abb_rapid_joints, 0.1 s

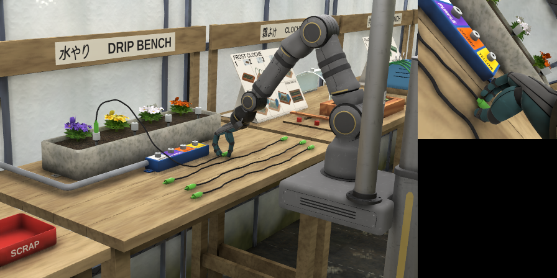R joints -2 20 -3 124 3 0 -6, 494 -1 13, -1 -5 -100, 100 2 -1, 24, tips 12 21 105, 20 58 105, 5 58 106. Torso joints 498. Base. Camera -608 1555 580, 58 -77 -26, -80 -61 3
MoveAbsJ [-2.1,19.6,-3.4,124.4,3.4,-0.5,-6.2], vmax, fine, tool0;
g_MoveTo 24.3;
Set_thumb [12.4,21.1,104.6];
Set_index [20.4,58.0,105.4];
Set_middle [5.4,57.9,105.7];
Set_torso [498.2];
Set_base [0.0,0.0,0.0];

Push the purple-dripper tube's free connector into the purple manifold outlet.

MoveAbsJ [-1.8,20.1,-3.1,124.5,3.4,-1.0,-6.2], vmax, fine, tool0;
g_MoveTo 24.5;
Set_thumb [12.3,20.8,104.6];
Set_index [20.3,58.1,105.4];
Set_middle [5.4,58.0,105.7];
Set_base [0.0,-0.1,0.0];
